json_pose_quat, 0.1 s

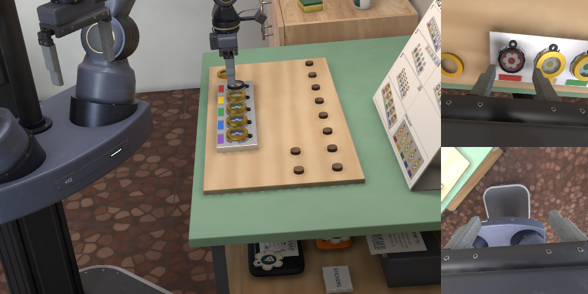R 335 -101 1134, 0 0 -100, 0 -100 0, 110. L 198 460 866, 0 0 -100, 62 -78 0, 58. Camera 1263 -812 1583, -58 65 -49, 78 62 -9
{"right": {"position": [0.335, -0.101, 1.134], "rotation": [0.001, 1.000, 0.000, -0.001], "gripper": 0.110}, "left": {"position": [0.198, 0.460, 0.866], "rotation": [0.001, 0.945, 0.328, 0.001], "gripper": 0.058}}

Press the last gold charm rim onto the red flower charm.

{"right": {"rotation": [0.001, 1.000, -0.001, -0.001]}, "left": {"position": [0.161, 0.496, 0.866], "rotation": [-0.001, 0.945, 0.328, 0.000]}}
